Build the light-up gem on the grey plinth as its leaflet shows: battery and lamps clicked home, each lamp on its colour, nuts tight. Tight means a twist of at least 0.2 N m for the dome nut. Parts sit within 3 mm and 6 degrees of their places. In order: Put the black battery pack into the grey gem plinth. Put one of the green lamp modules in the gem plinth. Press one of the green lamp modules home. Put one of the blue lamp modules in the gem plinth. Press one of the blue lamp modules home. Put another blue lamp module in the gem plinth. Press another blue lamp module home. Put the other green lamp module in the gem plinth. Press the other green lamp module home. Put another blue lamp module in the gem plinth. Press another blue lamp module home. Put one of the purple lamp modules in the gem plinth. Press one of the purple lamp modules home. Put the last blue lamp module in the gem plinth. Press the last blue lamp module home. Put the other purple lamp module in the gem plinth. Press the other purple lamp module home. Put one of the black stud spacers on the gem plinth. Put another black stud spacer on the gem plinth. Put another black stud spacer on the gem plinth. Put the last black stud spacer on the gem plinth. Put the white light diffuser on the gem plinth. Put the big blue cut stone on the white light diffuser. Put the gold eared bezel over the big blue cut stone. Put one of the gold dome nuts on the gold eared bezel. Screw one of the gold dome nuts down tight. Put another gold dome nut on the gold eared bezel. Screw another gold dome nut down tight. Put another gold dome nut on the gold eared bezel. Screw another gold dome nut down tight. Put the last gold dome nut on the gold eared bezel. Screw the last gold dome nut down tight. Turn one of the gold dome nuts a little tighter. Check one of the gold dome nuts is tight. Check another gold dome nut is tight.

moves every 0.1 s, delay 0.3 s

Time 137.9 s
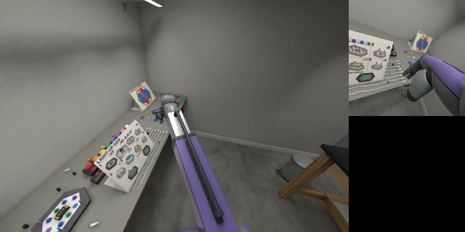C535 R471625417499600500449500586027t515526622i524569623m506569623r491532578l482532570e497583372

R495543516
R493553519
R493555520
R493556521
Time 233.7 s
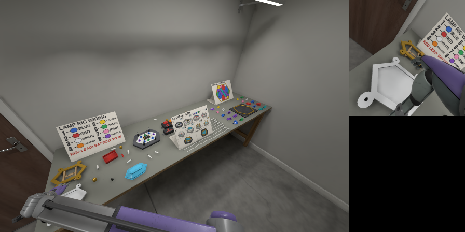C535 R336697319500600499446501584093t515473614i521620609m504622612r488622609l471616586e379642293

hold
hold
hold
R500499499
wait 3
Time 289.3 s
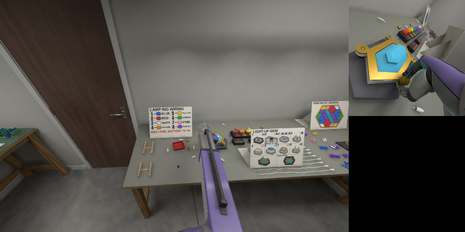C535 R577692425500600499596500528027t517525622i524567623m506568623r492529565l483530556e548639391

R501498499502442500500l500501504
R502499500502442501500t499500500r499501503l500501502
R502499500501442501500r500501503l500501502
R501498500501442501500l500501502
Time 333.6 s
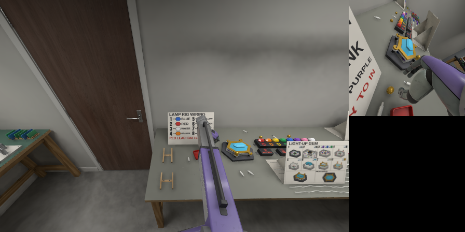C535 R576685423500600500597500474038t515521622i524574623m506574622r491531579l482532570e547632403

R498523498500487500500
R499520499501492500500
R500512499
hold
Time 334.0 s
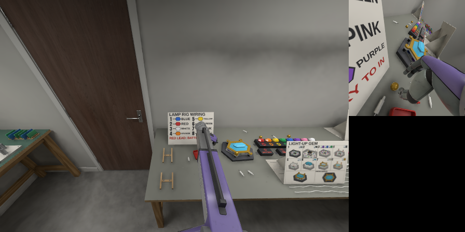C535 R575693423500600499600500498038t515521622i524574623m506574622r491531579l482532570e545639396

R500499499500500501500
hold
hold
hold
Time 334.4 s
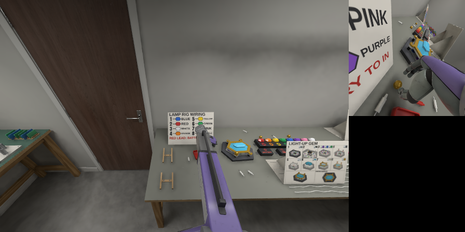C535 R575698423500600500600500503038t515521622i524574623m506574622r491531579l482532570e545644393

hold
hold
R501499500
hold
hold
R501499499
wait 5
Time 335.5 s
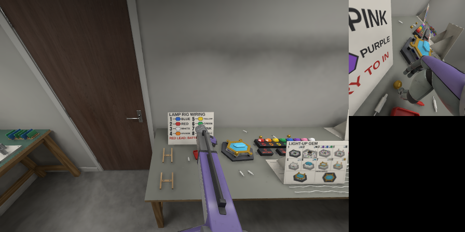C535 R575698423500600500600500503038t515521622i524574623m506574622r491531579l482532570e546644394

R500505499
R499511500
R499518500
R499520500
R500518499
R500513499
hold
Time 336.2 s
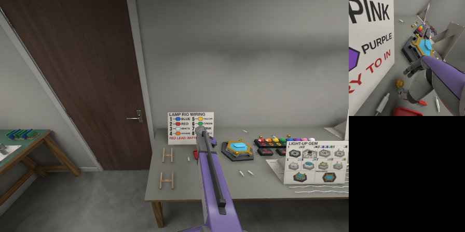C535 R575701423500600500600500503038t515521622i524574623m506574622r491531579l482532570e545647394

R500502499
hold
hold
Rt500503501i500496500m500497501
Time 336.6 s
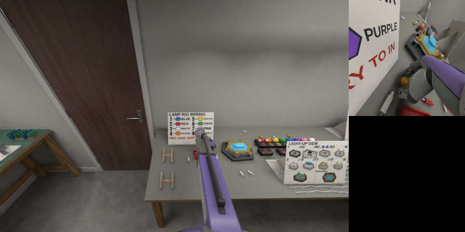C535 R575707423500600500600500503038t515521622i524574623m506574622r491531579l482532570e545652394

Rt500506501i500492500m500494501
Rt500509500i500489500m500491500
Rt500511500i500494500m500492500
Rt500505500i500494500m500494500
Rt500500499i500498500m500499500
Rt501504498i499496499m500498499r500500498l500500499
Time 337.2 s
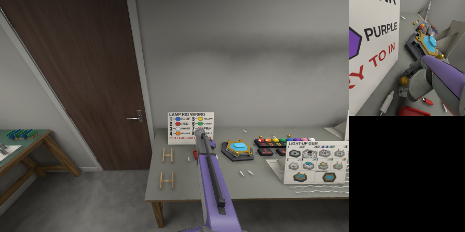C535 R575707423500600500600500503027t515525622i524567623m506569623r491531579l482532570e545652394

Rt501509497i499495499m500496498r500499496l501499497
Rt501511497l501499496
Rt501508498m500498499r500499496l502499496
R501496499t501508498m500497499r500499496l501499496
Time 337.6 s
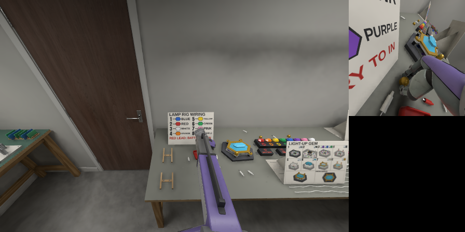C535 R575707423500600500600500503021t515528622i524563623m506564623r491531579l482532570e545652394

R502489499500499499500i499495499r500499496l501499496
R507481498500495499500r500499496l501499496
R515474495501489500500r500499496l501500496
R523473492501484500500r500499496
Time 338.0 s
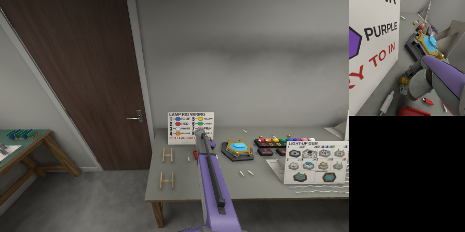C535 R575707423500600500600500503019t515529622i524563623m506564623r491530574l483531565e545652394

R528474491500480500500r500499496
R530477490500479500500t501509497m499496498r500499496l500500498
R530479490500479500500t502510497i499494499m499495498r500500496
R530480490501479500500t502512496i499493498r500500496
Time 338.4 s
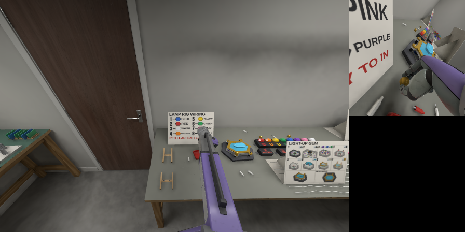C535 R579698422500600500599500516019t515529622i524563623m507564623r492529570l484530560e550644389

R530481490501479499500
R530482490501479499500m500494498r500500497l500501500
R531484489500479499500
R532485489500479500500
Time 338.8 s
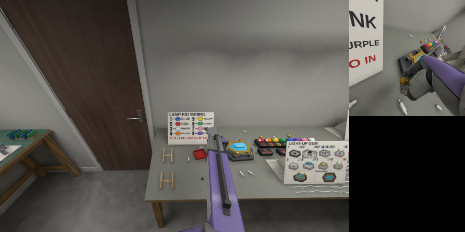C535 R589691419500600500592500539018t515530622i524563623m506564622r492528567l483530557e562637379

R532486490500478500500
R532488490500478500500
R532490490501479500500
R533491489501479500500
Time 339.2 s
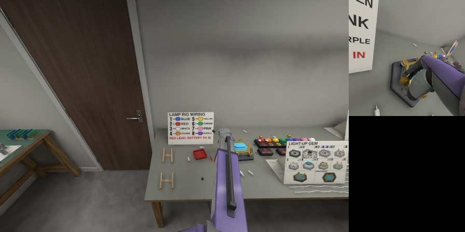C535 R603684415500600500575500566018t515530621i524562623m506564622r492528565l483531556e575632370

R533493489500479500500
R534495489500479499500
R534498490500479500500
R534499490500479500500
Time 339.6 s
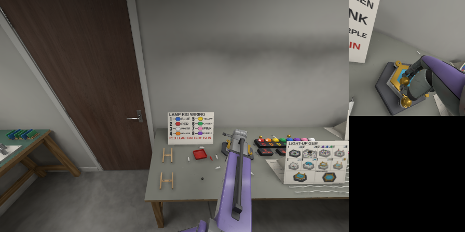C535 R615680411500600500553500585018t515530621i524562623m506564622r492528565l483531556e591629363

R535500490500478500500
R535500489500478500500t500512497r500501498
R535501489500478500500
R534503490500479500500
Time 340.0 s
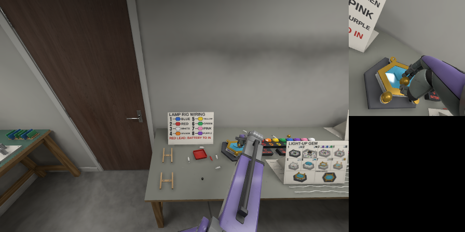C535 R626679408500600500530500595018t515530621i524562623m506564622r492528565l483531556e609628359

R533506490500480500500
R528509491500483500500
R520511494500488500500
R511509497500493500500
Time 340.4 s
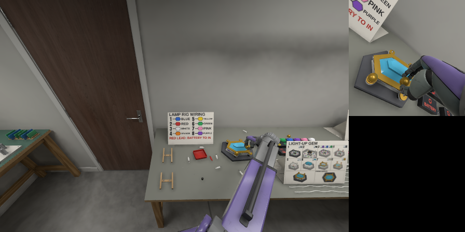C535 R641680403500600500498500600018t514530622i524562622m506564622r492529564l483531556e628629358

R504505499
Rt502508497i499496499m500496499
hold
hold
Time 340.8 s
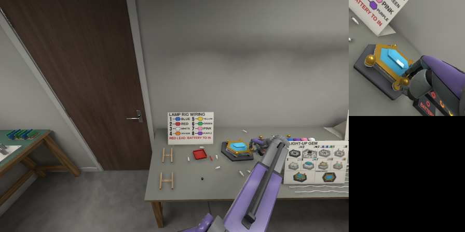C535 R650684401500600500480500598018t514530622i524562622m506564622r492529564l483531556e641632358

hold
hold
R498499499
hold
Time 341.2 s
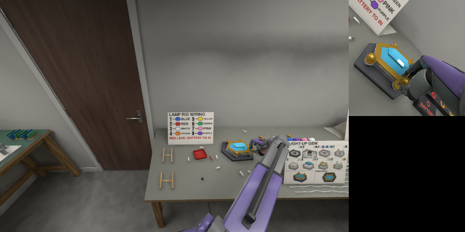C535 R650685401500600500480500598018t515530622i523563623m506564623r492529564l483531556e641633358

hold
hold
hold
hold
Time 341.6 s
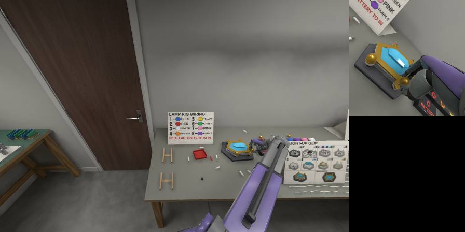C535 R650684401500600500480500598018t515530621i523563623m506564623r492529564l483531556e641633357

hold
R499505500
R499510500
R499512500500500499500
R499510500
R499508500
R500506500
R500503500
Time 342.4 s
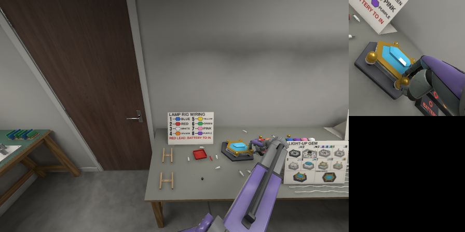C535 R650688401500600500480500598018t515530621i523563623m506564623r492529564l483531556e641636358

hold
hold
hold
hold
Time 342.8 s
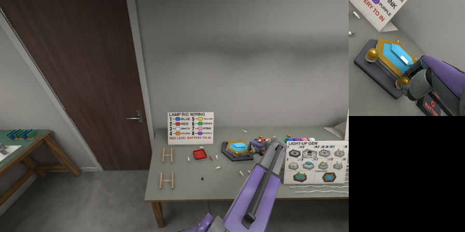C535 R650690401501600500480500598018t515530621i523563623m506564623r492529564l483531556e640638358

hold
Rt500508498
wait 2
R499499499500503500500t500510497i500494499m500495498
R499499499500508500500
R499500499500526500500t501510497i499494499
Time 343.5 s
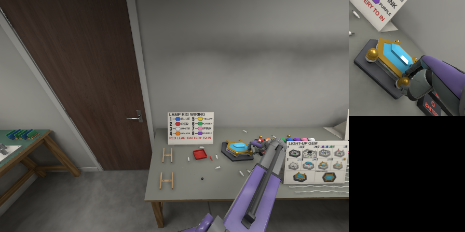C535 R650691401501600500480500598018t514530622i523563623m506564623r492529564l483531556e640638358

R499500500500543500500m500494498
R499499499500555500500t502510497
R499499499500558500500t502512496i499493498m500493497
R499499499500558499500t502513496i499492498m499492497
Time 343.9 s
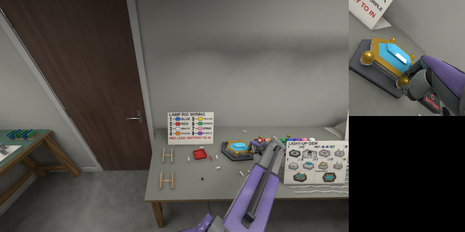C535 R650691401500600500501500600018t514530621i524562623m506564623r492529564l483531556e637638357

R499499499500557499500t502513496m499491497
R499499499500558499500
R499499499500558499500i498491498
R499499500499558498500
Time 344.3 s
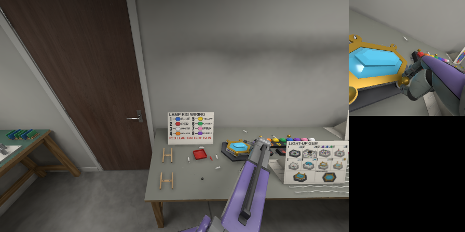C535 R650691401499600500562501579017t514531621i524562623m506565623r492529564l483531556e620638358

R500499500499559499500
R500499499499558499500
R499499499499558500500
R499499499499559500500
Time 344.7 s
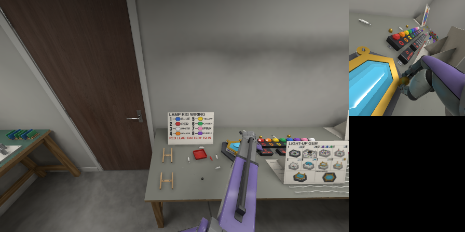C535 R650691401499600501599501514017t514531621i525562623m506564623r492529564l483531556e609638372

R499499499499559500500
R499499499499558501500
R499498499499554501500
R499498499499536501500
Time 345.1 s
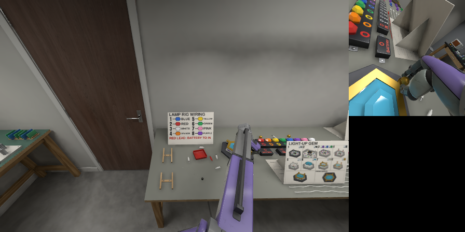C535 R650691401501600501574500433017t514530622i524562623m506564623r492529564l483531556e612638392

hold
hold
hold
R499500500500497500500t502511497i498494499m500494498
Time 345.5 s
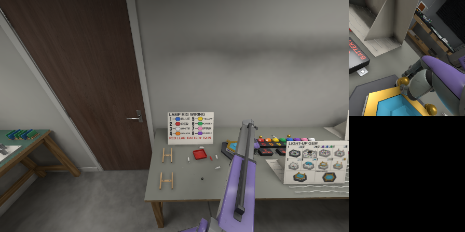C535 R650691401501600500523500403017t514530622i524562623m506563623r492529564l483531556e625638406

R499501500500491500500t501504499i499498499m500498499r500500499
R499501500500474500500t500499500i500501500m500501500r500500499l499500500
R499501500501456500500r499500500l499500500
R499500499500445500500t499499500m500501500r499500500l501500500
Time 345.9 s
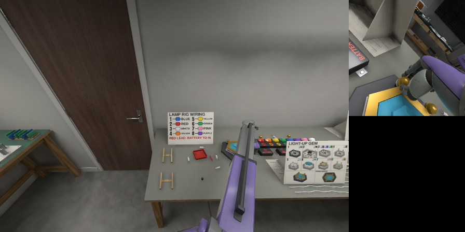C535 R650691401500600500524499403017t515530622i524562623m506563623r492529564l483531556e626638406

R499499499500442499500t499499500i500501500m500501500r500500501l501500500
R499499500500441499500t500497500i500502500m500503500r501500500
R499499500501441499500t500496500i500508500m500504500r500500503l500500502
R499499499501441499500t500497500i500506500r500501505l500500508
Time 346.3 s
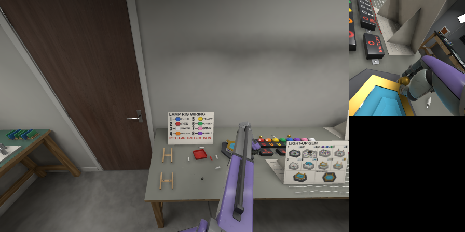C535 R650691401499600499572500430021t515528622i525564623m506565623r492529564l482531556e617639398

R499498499501442499500t500499500i499503500r499501506l500500510
R500498498501441499500l500501510
R500498499501441499500m501501500r499501503
R500498499501442499500r500501503l500501505
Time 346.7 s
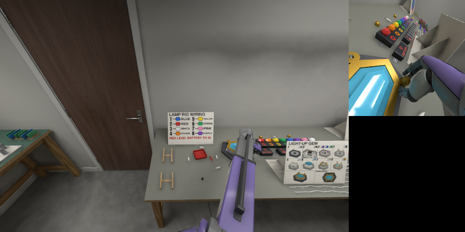C535 R650692401499600499600501499030t515525622i524570623m506569623r492529568l483531561e609639380

R500498499502442499500r500501503
R501498499502442499500r500501503
R500498500502442500500l500501502
R501498500501442500500r500500502
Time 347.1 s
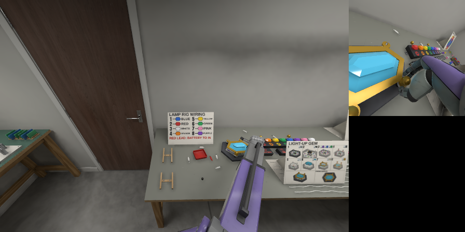C535 R650692401499600498573502568030t515525622i523570623m507570623r492531575l482532568e615638363

R501498500501445500500
R501498499501463500500l501500501
hold
hold
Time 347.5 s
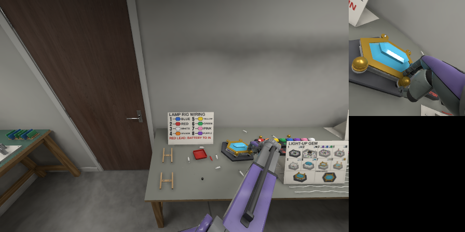C535 R650691401501600499505501600030t515525622i523570623m507570623r492532578l481532570e631638356

hold
hold
hold
Rt500502500i500496500m500498500
R499500500500501500500t500505500i500493500m500494500
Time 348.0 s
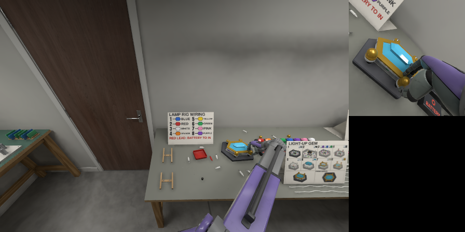C535 R650691401500600500483500598030t515525622i523570623m507570623r492532579l482532571e640638358

Ri500493499
R499499500500501500500t500505500i500494499m500494500
R500499500500502500500t501500500i500499500m500499500
R500499499500507500500t501506498i500497499m499497498r500499498l500500499
R500499499500525500500t501511496i499495499m499494497r500499496l501499497
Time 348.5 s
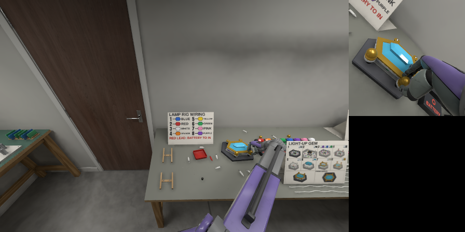C535 R650691401500600500483500599021t515528622i524564623m507565623r492532579l482532571e640639358

R499499499500543500500t501515495i499492498m499492497l502499496
R499499499501554499500r500499496l502499496
R499499500501556499500i498491498r500499496l502500496
R499499500500557499500r500499496l501499496
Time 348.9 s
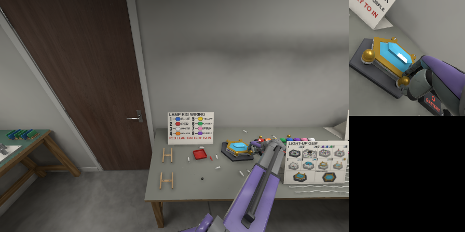C535 R650691401500600499496501600018t515530622i524563623m506564622r492531577l482532570e637638357

R499499500500558499500r500499496l501499496
R499499500500557499500t503512496r500499496l501499496
R499499500500557499500r500499496l501500497
R500499500499558499500r500499496l501500498
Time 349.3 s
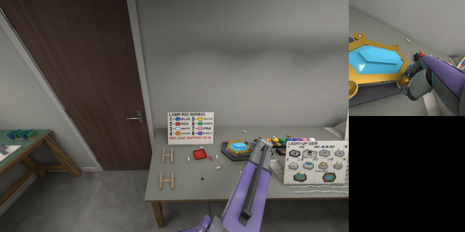C535 R650692401499600500564501577017t514531621i524563623m505563623r492530573l483531564e619638359

R500499500499558499500r500499496l500500498
R500499500499557499500
R500499500499558500500r500500496l500501499
R500499500499558500500
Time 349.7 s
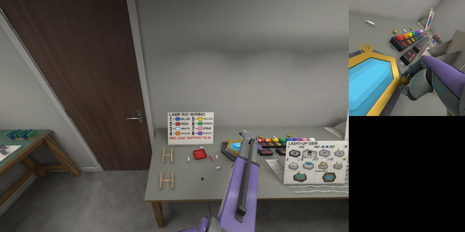C535 R650692401499600501599501512017t515531621i524563623m505563623r492529569l484530560e609638373

R499499500499558500500
R499499500499557501500
R500498500499554501500
R500498500499536501500t502513496r499501498l501500500
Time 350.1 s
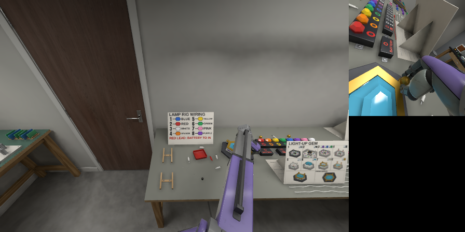C535 R650692401501600501580500440017t515531621i524563623m505563622r492528566l483530557e613639392

R500498500499517501500
R499498499
Rt502510497i498492498m501495498r500500498
Rt502508498i499493499m501496499
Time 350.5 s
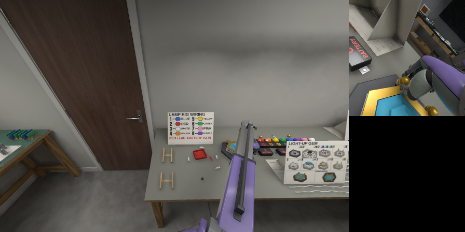C535 R650691401502600500526500403017t514531621i524563623m505563623r492528565l483531557e625639406

hold
hold
Rt501509497m500496498
hold
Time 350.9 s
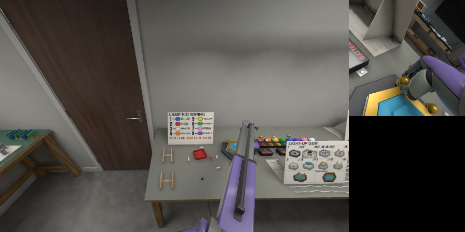C535 R650691401501600500523500403018t515530622i524563623m506563623r492529564l483531557e626639406

hold
R499498499500497500500t501505499i499497500m500498500r500500499l500500501
R499498499500492500500t500499500i500499500m500500501r500500501l500500501
R499498500500475500500i500501500r499500500l501500500
R499498500500457500500t500499500m500501500r500500499l501500500
R499499499500445500500t500499500i500501500m500501499r500500499
R499499499500442500500t500499500i500501500m500501499
